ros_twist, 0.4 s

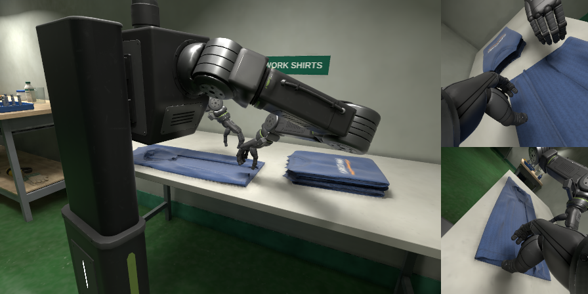R 404 -82 76, 1 7 -100, 6 100 7, 43, tips 12 11 105, 18 67 105, 3 67 105, -11 68 102, -23 69 91. L 533 76 91, -3 4 -100, -38 92 5, 44, tips 12 -11 105, 18 -67 105, 3 -68 105, -10 -68 102, -24 -70 92. Base. Camera -333 -526 408, 75 59 -30, 62 -79 1

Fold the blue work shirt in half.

right_twist: {linear: {x: -0.019, y: -0.003, z: -0.020}, angular: {x: 0.01, y: 0.00, z: 0.28}}
right_gripper: {position: 0.044}
right_thumb: {thumb_x: 0.000, thumb_y: 0.000, thumb_z: 0.000}
right_index: {index_x: 0.000, index_y: 0.000, index_z: 0.000}
right_middle: {middle_x: 0.000, middle_y: 0.000, middle_z: 0.000}
right_ring: {ring_x: 0.000, ring_y: 0.000, ring_z: 0.000}
right_little: {little_x: 0.000, little_y: 0.000, little_z: 0.000}
left_twist: {linear: {x: 0.058, y: -0.115, z: -0.034}, angular: {x: 0.03, y: 0.01, z: -0.12}}
left_gripper: {position: 0.044}
left_thumb: {thumb_x: 0.000, thumb_y: 0.000, thumb_z: 0.000}
left_index: {index_x: 0.000, index_y: 0.000, index_z: 0.000}
left_middle: {middle_x: 0.000, middle_y: 0.000, middle_z: 0.000}
left_ring: {ring_x: 0.000, ring_y: 0.000, ring_z: 0.000}
left_little: {little_x: 0.000, little_y: 0.000, little_z: 0.000}
cmd_vel: {linear: {x: 0.000, y: 0.000}, angular: {z: 0.000}}
